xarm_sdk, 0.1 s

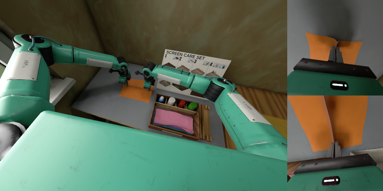R 574 72 36, 0 1 -100, 100 -7 0, 2. L 587 255 35, -1 0 -100, 100 -8 -1, 2. Base. Head 12 57. Camera 124 16 655, 52 11 -84, 20 -98 0
right.set_servo_cartesian([574.4, 71.5, 35.9, -180.0, -0.3, 85.9])
right.set_gripper_position(18)
left.set_servo_cartesian([586.7, 254.8, 35.4, -179.7, 0.2, 85.6])
left.set_gripper_position(18)
base.move(0.0, 0.0, 0.0)
head.move(11.6, 57.4)

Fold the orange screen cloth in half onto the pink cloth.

right.set_servo_cartesian([574.8, 71.2, 55.8, -179.9, -0.3, 85.8])
right.set_gripper_position(14)
left.set_servo_cartesian([587.1, 255.0, 55.2, -179.6, 0.2, 85.6])
left.set_gripper_position(7)
head.move(11.5, 57.3)
